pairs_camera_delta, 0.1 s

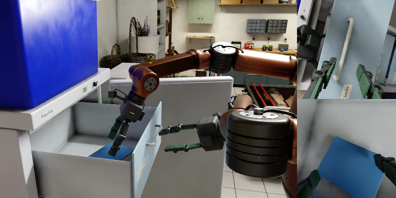R -133 164 978, -47 86 19, -15 -29 94, 120. L 68 141 928, -86 21 47, 34 92 21, 50. Camera 573, 0 -95 -31

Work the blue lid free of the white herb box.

R: position x=+2 y=+0 z=+8 rotation rx=-1.0 ry=-10.9 rz=-2.0 grip=+18 | L: position x=+0 y=+0 z=+0
